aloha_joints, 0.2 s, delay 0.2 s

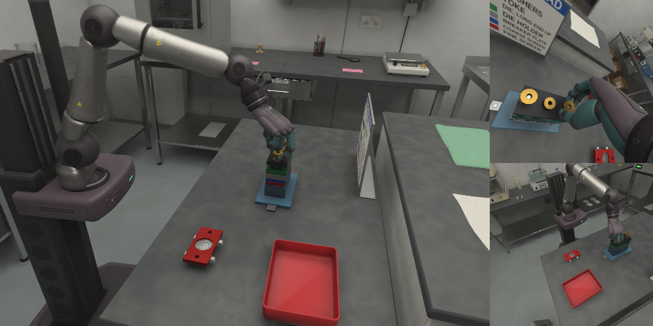R joints -15 21 -13 85 -17 43 37, 628 9 144, -1 0 -100, 92 -40 -1, 17, tips 26 32 124, 24 66 126, 5 61 124, -10 42 57, -22 42 52. Torso joints 554. Base. Camera 647 -813 573, -11 87 -49, 99 14 1
[-0.259, 0.366, -0.226, 1.486, -0.302, 0.744, 0.648, 0.18, 0.026, 0.032, 0.124, 0.024, 0.066, 0.126, 0.005, 0.061, 0.124, -0.010, 0.042, 0.057, -0.022, 0.042, 0.052, 0.554, 0.000, 0.000, 0.000]

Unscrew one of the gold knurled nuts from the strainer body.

[0.260, 0.389, 0.231, 1.454, 0.239, 0.726, -0.550, 0.04, 0.014, 0.061, 0.111, 0.021, 0.047, 0.119, 0.006, 0.051, 0.119, -0.010, 0.042, 0.056, -0.022, 0.041, 0.051, 0.554, 0.000, 0.000, 0.001]
